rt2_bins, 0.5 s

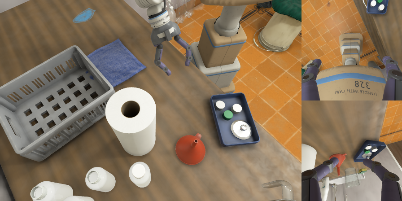R 364 -380 151, 54 30 -79, -22 95 21, 52, tips 0 -36 146, 0 32 146. L 283 -26 389, 0 0 -100, 0 -100 0, 126, tips 0 75 146, 0 -74 147. Camera 745 -533 696, -45 7 -89, 18 98 -2

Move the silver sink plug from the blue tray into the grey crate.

0 168 181 111 122 119 143 155 128 131 128 128 134 128 128 126 128 128 128 128 0 128 128 128 128 128 128
